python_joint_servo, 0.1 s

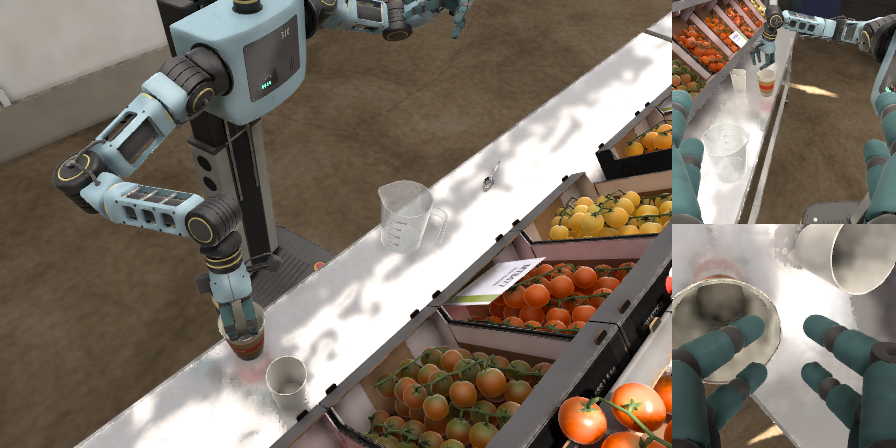R joints -21 75 29 108 -115 88 -132, 430 -520 151, 25 -20 -95, 74 -59 32, 24, tips 19 -20 131, 19 20 131, -19 20 131, -19 -20 131. L joints 44 54 -6 98 -39 92 -134, 412 212 431, -11 -98 -18, -99 10 5, 112, tips 19 66 131, 19 -66 131, -19 -66 131, -19 66 131. Torso joints 741. Camera 809 -788 907, -37 56 -75, 84 55 0
right.servo_j([-0.363, 1.312, 0.502, 1.887, -2.010, 1.544, -2.304])
right.gripper.move(0.024)
right.move_thumb(0.019, -0.020, 0.131)
right.move_index(0.019, 0.020, 0.131)
right.move_middle(-0.019, 0.020, 0.131)
right.move_ring(-0.019, -0.020, 0.131)
left.servo_j([0.771, 0.950, -0.108, 1.704, -0.680, 1.604, -2.340])
left.gripper.move(0.112)
left.move_thumb(0.019, 0.066, 0.131)
left.move_index(0.019, -0.066, 0.131)
left.move_middle(-0.019, -0.066, 0.131)
left.move_ring(-0.019, 0.066, 0.131)
torso.move(0.741)

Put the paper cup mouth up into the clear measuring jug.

right.servo_j([-0.370, 1.304, 0.493, 1.889, -2.021, 1.530, -2.302])
right.gripper.move(0.023)
